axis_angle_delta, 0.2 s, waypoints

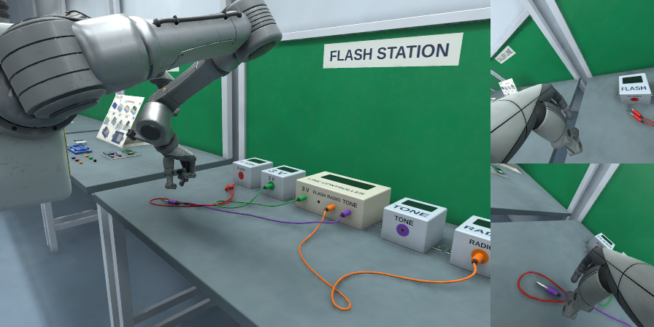R 455 114 61, -2 5 -100, 94 35 0, 9, tips 17 33 122, 18 70 124, 7 47 80, -11 43 71. L 524 246 254, 3 -4 -100, -76 -64 1, 9, tips 17 -33 122, 18 -69 124, 7 -47 80, -11 -43 71. Base. Camera -14 -731 376, 63 73 -25, 76 -65 0

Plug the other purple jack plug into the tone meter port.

right position: -1.0 2.3 -1.5; rotation: -0.90 0.37 0.24 0.3; gripper: 0.9; thumb: 0.0 0.0 0.0; index: 0.0 0.0 0.0; middle: 0.0 0.0 0.0; ring: 0.0 0.0 -0.1
left rotation: -0.42 -0.75 0.51 0.3; gripper: 0.9; thumb: 0.1 0.0 0.0; index: 0.0 0.0 0.0; middle: 0.0 0.0 -0.1; ring: 0.0 0.0 0.0
base: 0.0 0.0 0.0
